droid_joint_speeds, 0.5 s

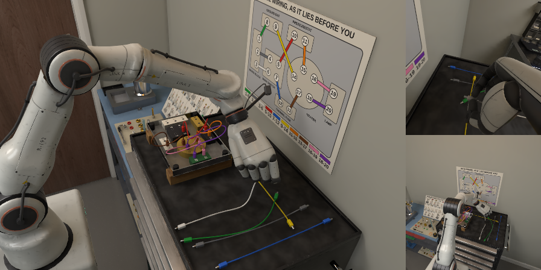R joints -5 26 92 -70 78 115, 708 -107 66, 33 -10 -94, -21 -98 3, 0, tips 24 53 154, 26 80 157, 9 62 94, -14 59 83, -31 58 76. Torso joints 527. Base. Camera 238 -651 740, 34 72 -60, 91 -42 0

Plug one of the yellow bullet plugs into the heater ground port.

[-0.07, 0.39, -0.43, -0.01, 1.09, 0.39, 1.00, 0.003, 0.006, -0.002, 0.002, -0.004, -0.002, 0.000, 0.004, -0.008, -0.001, 0.001, -0.006, -0.001, 0.003, -0.005, 0.000, 0.000, 0.000, 0.000]
